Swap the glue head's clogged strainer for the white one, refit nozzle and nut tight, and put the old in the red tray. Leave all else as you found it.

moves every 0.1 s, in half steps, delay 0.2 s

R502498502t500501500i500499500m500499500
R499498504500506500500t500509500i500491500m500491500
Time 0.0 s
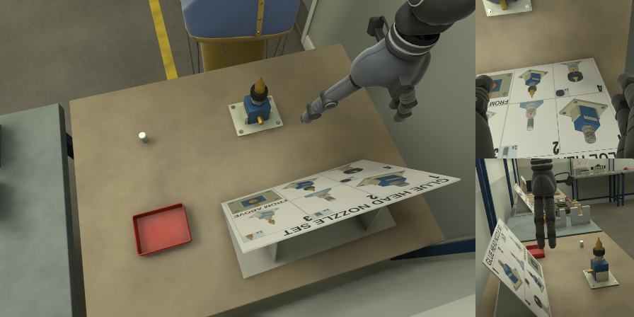C568 R559622322500600500599500510152t500408677i515590678m485590678e455521364

R495500509500516500500t500512500i500488500m500488500e494500501
R488500514500522500500t500511500i500489500m500489500e490488512
R481500522500522500500t500509499i500490499m500490499e480488512
R473500531500522500500t500507500i500489500m500489500e465498500
R464506537500522500500t500506500i500489500m500489500e454506492
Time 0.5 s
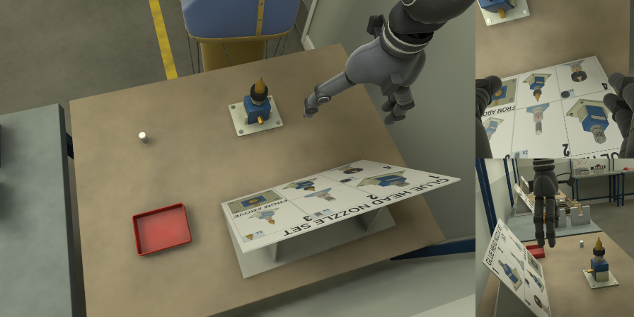C568 R558623324500600501600500500136t500420677i515579679m485579679e454520365

R457508542500524500500t500506500i500489500m500489500e444508492
R452508549500524500500t500507500i500489500m500489500e440508492
R450508551500522500500t500507500i500489500m500489500e438508495
R450508551502522500500t500508500i500489500m500489500e440510496
R448508552502522502500t500508500i500488500m500488500
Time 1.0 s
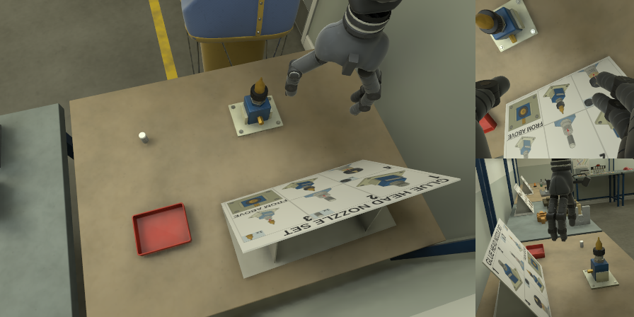C568 R547624333500600500598500479110t500430677i515563678m485563678e440520365

R448508550502524502500t500509500i500488500m500488500
R450510549502524502500t500509500i500488500m500488500
R450512549502522500500t500509500i500489500m500489500
R452512549500522500500t500509500i500495500m500495500e444510506
R452512549500522502500t500510500i500496500m500496500e451508509
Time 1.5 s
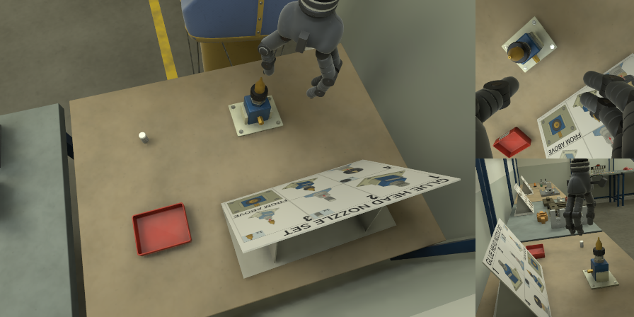C568 R531628348500600500590500456078t500443677i515544678m485544678e424522365

R459512544502522502500t500511500e456512504
R466512536502524502500t500500499
R472514527502524502500t500506499i500493499m500493499
R479514522502522500500i500499500m500499500
R489512516500522500500t500507499i500496499m500496499
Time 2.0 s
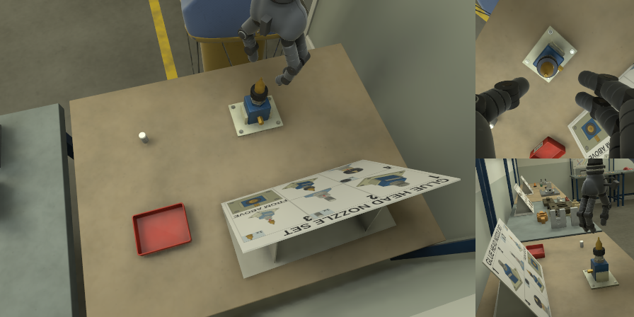C568 R519631359500600500578500438062t500454677i515539678m485539678e411525367

R495508509500524502500t500513498i500493498m500493498
R499504506500518502500t500501501i500502500m500502500
Rt500499501
hold
hold
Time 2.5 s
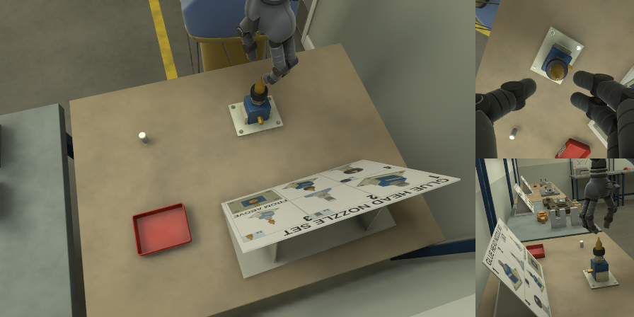C568 R517634361500600500566500425045t500465675i515532677m485532677e408527365

R502498502
hold
hold
R505496503
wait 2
R503500504
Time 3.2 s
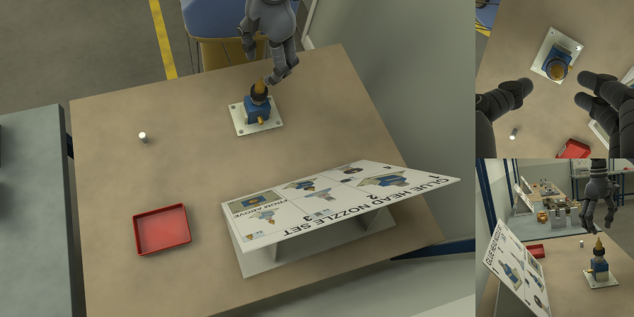C568 R517634361500600500565500424055t500461677i515538678m485538678e408527365

R502508502
R502520500e496510490
R500540498e499518482
R500554498e501528471
R502560500e502534467
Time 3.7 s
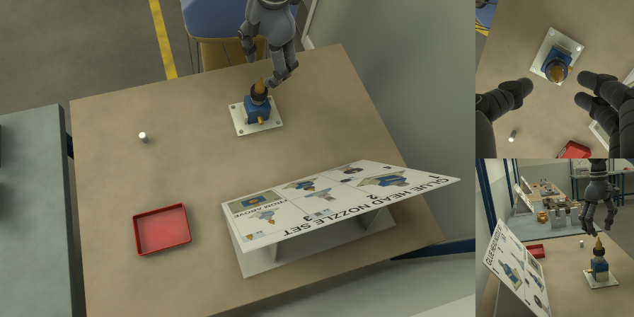C568 R517637361500600500565500424055t500461677i515538678m485538678e408528364

R502560500e505534469
R502554502t500504499i500497499m500497499e505530471
R503542504t500503500i500497500m500497500e502526475
R503528504t500511500i500489500m500489500e499518484
R500516502t500501500i500500501m500500501e496512490
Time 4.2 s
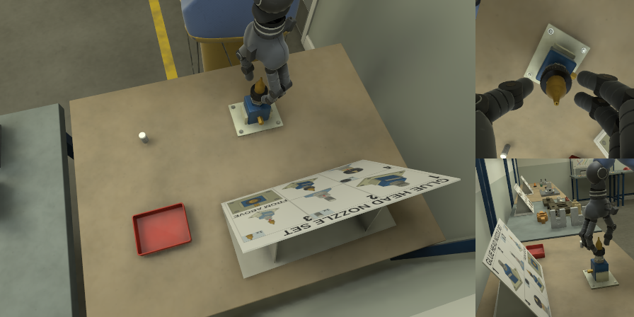C568 R517653360499600500565500424052t500462676i515537678m485537678e411535356

R500506502t500509498i500494499m500494499e495508495
Rt500518495i500487497m500486497e493506497
Rt500526491i500479494m500479494
Rt500522492i500482495
Rt500523492i500482495
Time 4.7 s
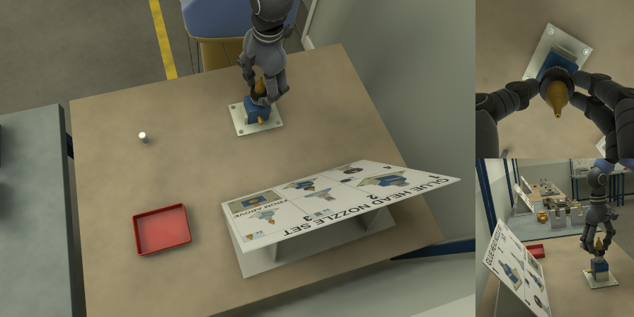C568 R517657360500600500565500424036t500471675i515530677m485530678e412538354

hold
R502496502500496500500
R502498502500484500500
R502498502500468500500
R502496502500444500500e495496505
R502498502500424500500
R502498502498412500500e497492507
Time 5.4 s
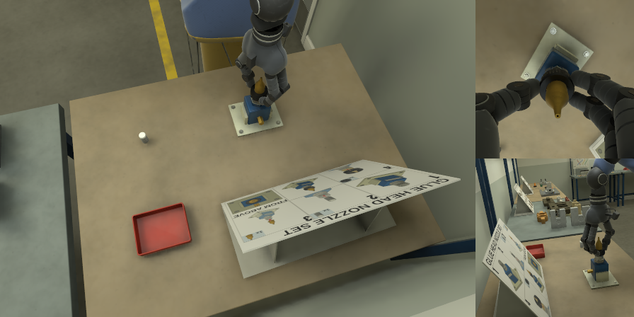C568 R517657360500600500573500432035t500471676i515529678m485529677e412538354

R502496502498406500500
R502496502500404500500e497492507
R504496501500404500500
R504496501500404500500e499492506
R504496501500404500500
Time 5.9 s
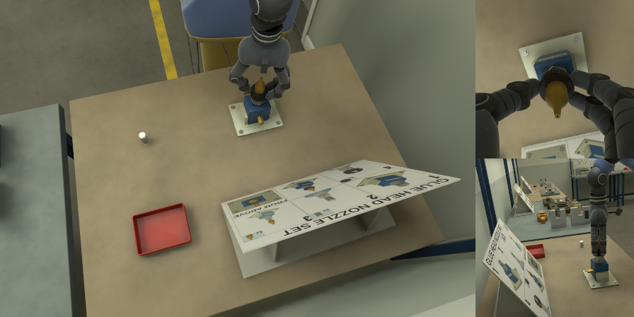C568 R516657360500600500600500497035t500471676i515529677m485529677e412535356

R504496501498404500500e497492509
R504498501498406500500
R505496503500406500500e497492507
R505496503500404500500
R505498503500404500500e499492506
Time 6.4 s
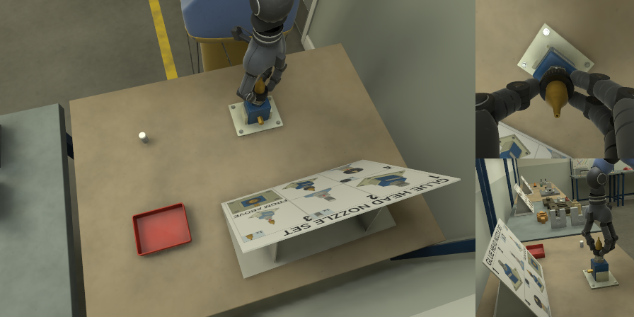C568 R517657360500600500565500576035t500471676i515528678m485529677e413533358

R505496503500404500500
R505496505500404500500e497492507
R503498506500404498500
R503496506498404500500e499490508
R503496506498406500500e502488510
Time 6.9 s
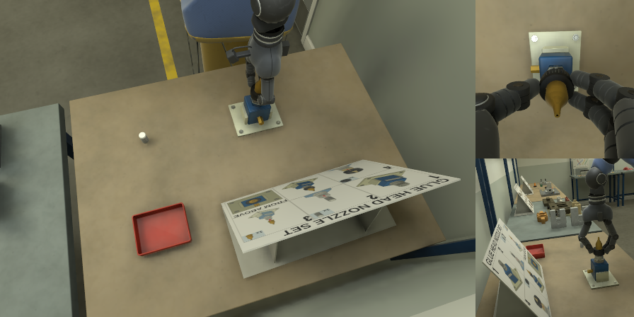C568 R517657359500600500481500598035t500471676i515528678m485529677e414530360

R503498506500406500500
R503496506500404500500e497492509
R503496506500404500500
R503498506500406500500e500490510
R501496506500404500500
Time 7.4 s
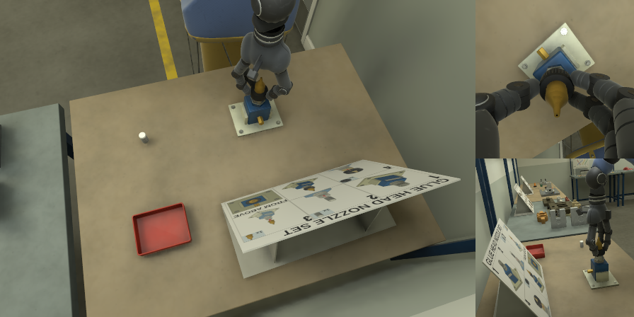C568 R517657360500600500412500547035t500471676i515528678m485529677e415527363

R501496506498404500500
R501498504500406500500e497492507
R501496504500406500500
R501496504500404500500e498490511
R501498504500404500500t500518494i500487496m500486496
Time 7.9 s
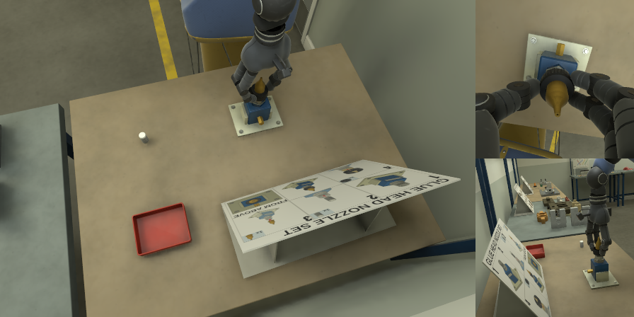C568 R517657360500600500412500452035t500471676i515529678m485529677e416524365

R501496504500406500500t500515495i500489497m500489497e497490509
R500496502500406500500t500512497i500491498m500491498
R500498502500408500500t500511497i500492498e499492508
R500498502500422500500t500506498i500495499m500495499
R500498502500444500500t500501500i500499500m500499500
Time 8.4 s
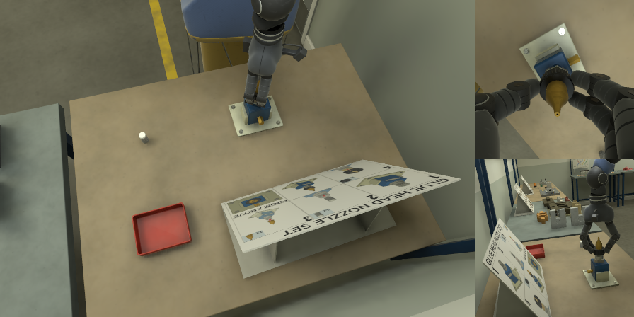C568 R517656361500600500474500404035t500471676i515529678m485529678e417521368

R502498502500472500500t500499500i500501500m500501500
R503498504500504500500t500498500i500503500m500503500
R503498504500532500500t500497500i500504500m500504500e498502498
R502498502500556500500t500495500i500505500m500505500
R502498502500574500500t500495500
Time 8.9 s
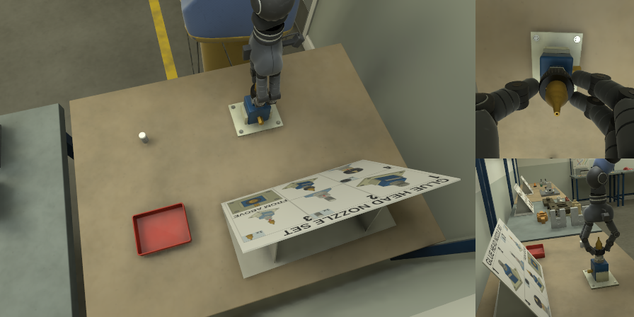C568 R517656361500600501522501402040t500469676i515531678m485531678e417520369

R502498502500586500500e494512489
R504498501500594500500
R505498503500596500500t500499500e496512489
R502498502500594500500
R502498502500594500500e494514489
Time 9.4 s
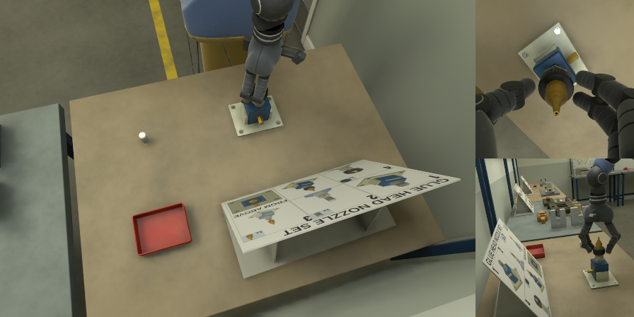C568 R517656360500600500462500407050t500463676i515535678m485536678e416522367

R502498502500596500500
R502498502500596500500e494514489
R502498500500596500500
R502498500500594500500e494514489
R502498502502594500500
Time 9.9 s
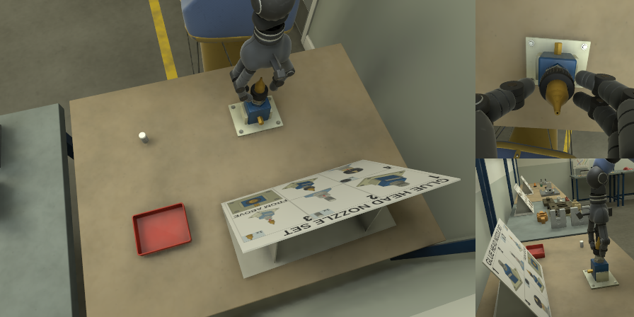C568 R517656360500600500402500481050t500463676i515536678m485536678e415525364

R502498502502594500500e494512491
R500498500500596502500
R500498502500596502500
R500500502500594500500e492514491
R500498502500594500500
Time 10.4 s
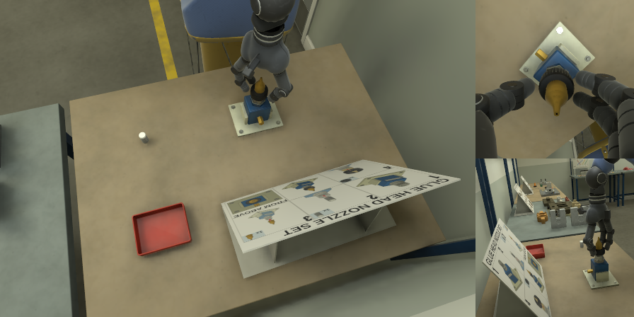C568 R517656360500600500424500565050t500463676i515536678m485536678e414528362

R500498502500594500500e492512491
R500498502500596500500
R500498502502596500500t500501500i500499500m500499500e494512491
R501498504502594500500t500505499i500496499m500496499
R501498504500594500500t500501500i500498500m500499500e495512493
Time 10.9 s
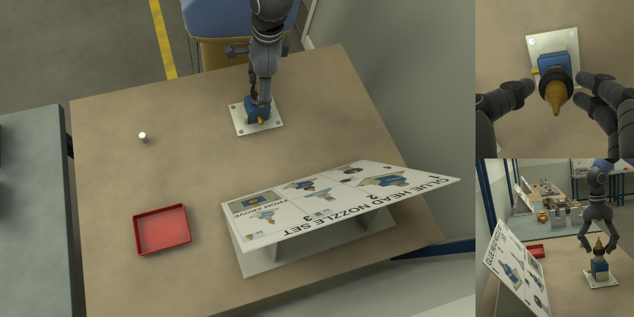C568 R517656360500600500503500600050t500463676i515536678m485536678e413531360

R501498504500596502500t500505499i500495499m500495499
R500498502500590502500t500503501i500496501m500496501e496512490
R500498502500576500500i500496500
R501498504500554500500t500503501i500497501m500496501
R503498504500526500500t500506499i500496499m500496499e496504499
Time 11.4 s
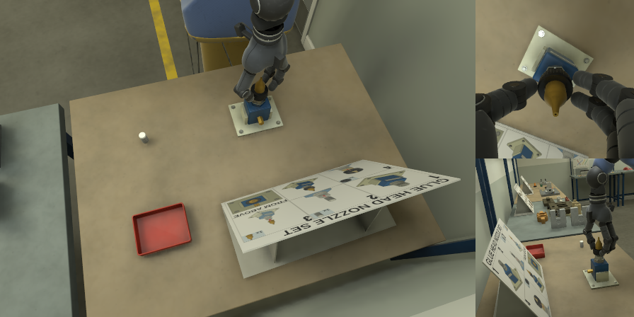C568 R517656360500600500574500567044t500466676i515532678m485533678e412533358

Rt500512496i500491497m500491497
R502498502500500500500t500514496i500490497m500490497
Rt500511497i500492498m500492498
R502496502500488500500t500511497m500492498
R502496502500464500500t500510497
